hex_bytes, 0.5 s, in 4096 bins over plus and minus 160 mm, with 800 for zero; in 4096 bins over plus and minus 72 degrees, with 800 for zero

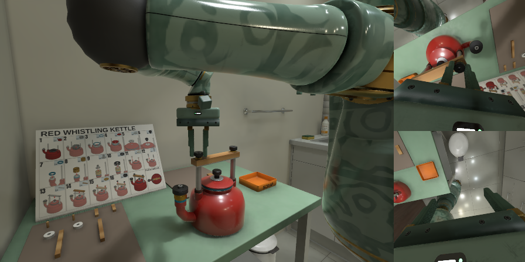R 499 -66 825, -2 100 2, 84 1 54, 110. L 4 122 478, 0 100 -1, -100 0 6, 25. Base. Camera 345, 0 13 99, 100 0 0

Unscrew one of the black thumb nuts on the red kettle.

8008008008008008000008018008007FC7F5BE6A3A800800800
